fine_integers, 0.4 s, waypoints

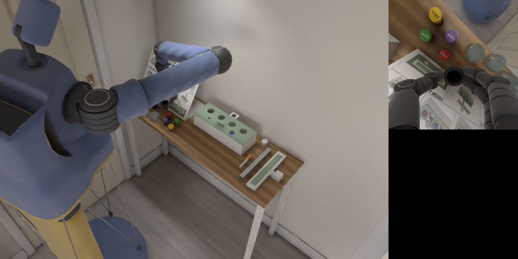R 726 -69 103, 1 0 -100, -38 93 0, 41, tips 0 -32 176, 15 31 178, -15 33 178. Base. Camera -535 -935 1441, 61 33 -72, 47 -88 0
72575,-6916,10278,-6058,30735,-8,4144,0,-3194,17616,1517,3149,17801,-1517,3252,17780,0,0,0

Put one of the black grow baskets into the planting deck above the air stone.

72625,-20456,17183,-3146,31197,42,2669,0,-2401,17413,1517,2628,17645,-1517,2647,17671,-16,31,5
